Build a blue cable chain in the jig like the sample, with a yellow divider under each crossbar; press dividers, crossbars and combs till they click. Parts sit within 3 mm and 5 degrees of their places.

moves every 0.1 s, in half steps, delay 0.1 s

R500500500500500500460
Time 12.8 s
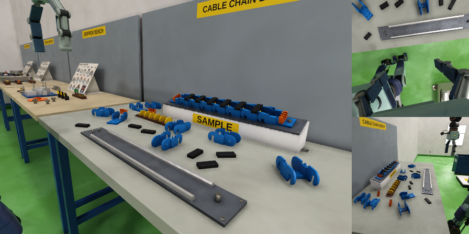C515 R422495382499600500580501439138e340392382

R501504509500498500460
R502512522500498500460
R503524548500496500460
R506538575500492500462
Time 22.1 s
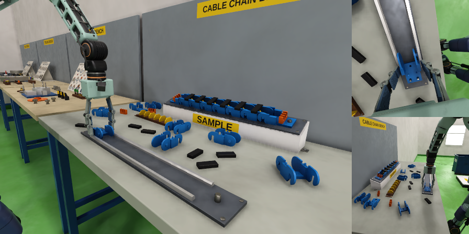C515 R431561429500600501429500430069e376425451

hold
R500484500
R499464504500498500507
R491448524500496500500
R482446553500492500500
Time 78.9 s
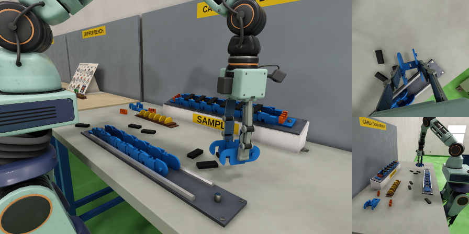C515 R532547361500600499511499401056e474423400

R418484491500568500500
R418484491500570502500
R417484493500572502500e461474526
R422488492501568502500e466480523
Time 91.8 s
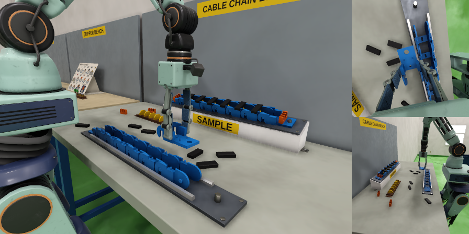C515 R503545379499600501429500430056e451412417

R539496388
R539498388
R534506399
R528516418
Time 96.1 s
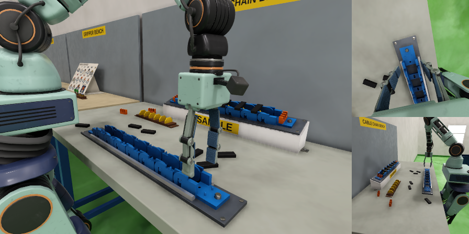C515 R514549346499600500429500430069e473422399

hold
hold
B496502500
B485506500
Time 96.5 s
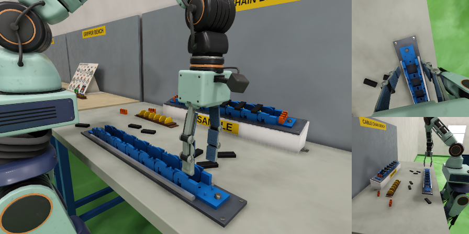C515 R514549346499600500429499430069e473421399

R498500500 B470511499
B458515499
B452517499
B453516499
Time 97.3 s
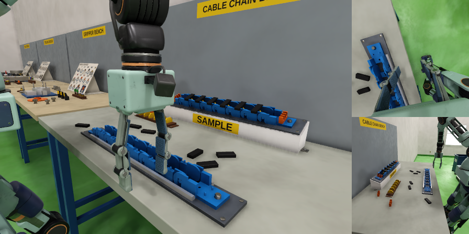C515 R486549332500600500429500430069e445421385

hold
hold
hold
hold
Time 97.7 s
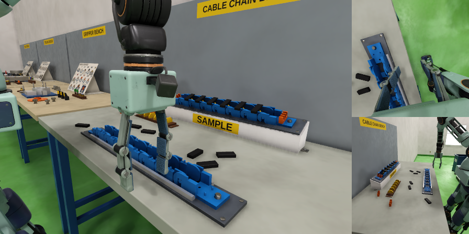C515 R487549333499600500429499430069e445422386

R498500516500500500493
R495500538
R494500570
R492500597
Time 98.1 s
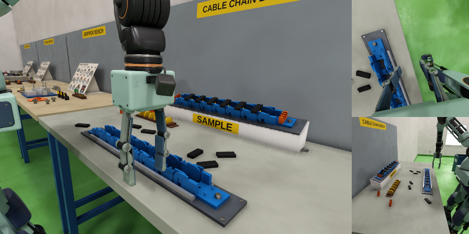C515 R486549341499600500429499430062e442420390

R488500614
R488500621
R488500621e453494563
R487500618e453498559
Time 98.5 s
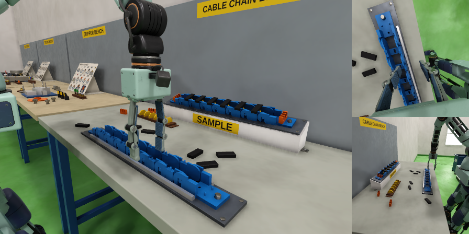C515 R484549363499600499429499430062e435418400

R488500621e454500555
R488500621e455502551
R487502616e456506547
R487500618e456508547
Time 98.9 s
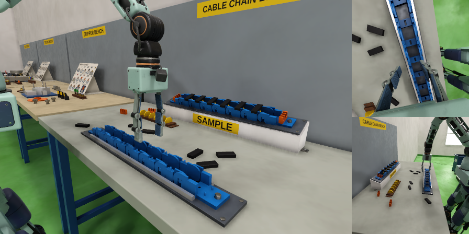C515 R481549389499600499429499430062e424418413

R486500620e457512545
R488500621e459514544
R487500616e462518540
R487500618e464520539
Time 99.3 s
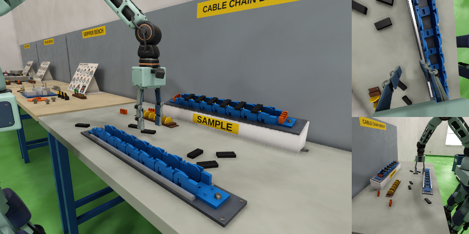C515 R479549415499600499429499430062e414421424

R486500620502498499500e466524539
R488500622e469528538
R487500618e473532537
R488500621
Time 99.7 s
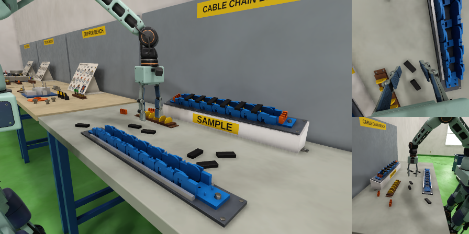C515 R477549441500600499429499430062e406426433

R488500621
R487502618
R487500618
R488500621
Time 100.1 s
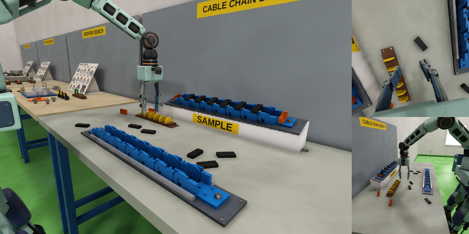C515 R474549467500600499429499430062e402435441

R488504612
R489510598
R495516567
R500520537e506532512
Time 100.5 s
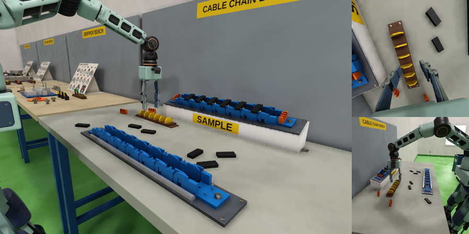C515 R472551492500600499429499429062e403448447

R501514513
hold
hold
R500500500
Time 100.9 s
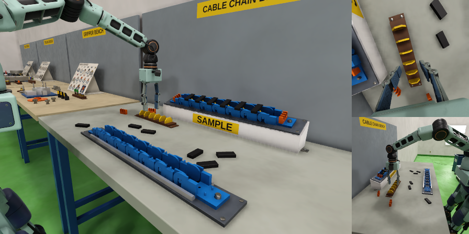C515 R472553493500600500429500429062e403450448

hold
hold
hold
R506520499
R510540500500500500492
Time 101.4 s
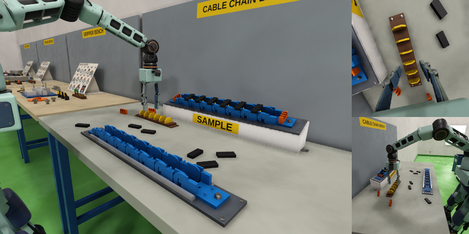C515 R472554493500600500429500429062e404451448

R508548500
R504540501
R500524500
R500508500
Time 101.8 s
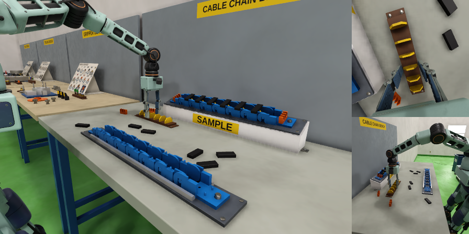C515 R473563493500600500429500429054e406456449

hold
R500500500500500500460
R500500500500500500460
R500500500500500500460
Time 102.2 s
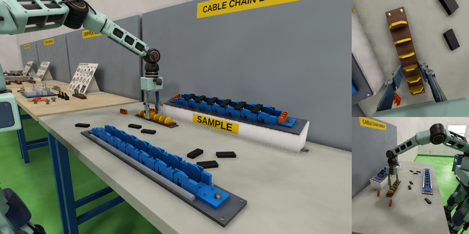C515 R473563493500600500429500429050e406456449

R500500500500500500490
R500502500500500500490
R500502500500500500490
R500502500500500500490
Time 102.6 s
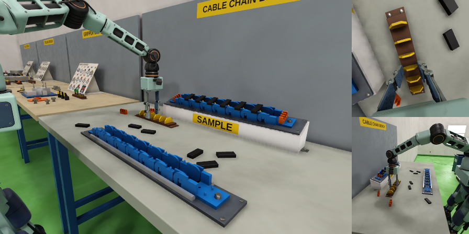C515 R473563493500600500429500429045e406456449

hold
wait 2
R500486500
R500466498
R495442486500492500500
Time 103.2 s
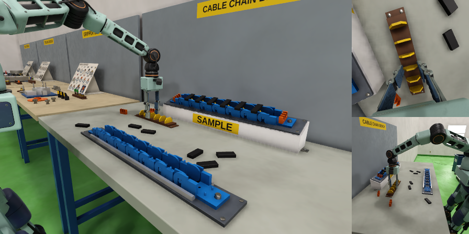C515 R473561493500600500429500429044e406454449

R488430471500482500500
R478448444500468500500e468430478
R469476421500454502500e468430472
R465494414498448501500
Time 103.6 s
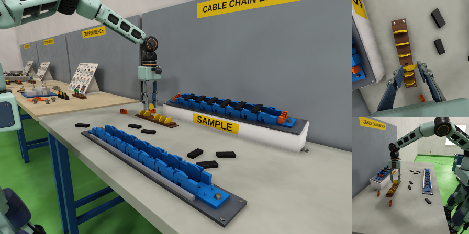C515 R470549484500600501443501418044e399439444

R464496409498446501500
R464496409498444500500
R465496412498446500500
R465496412498448501500
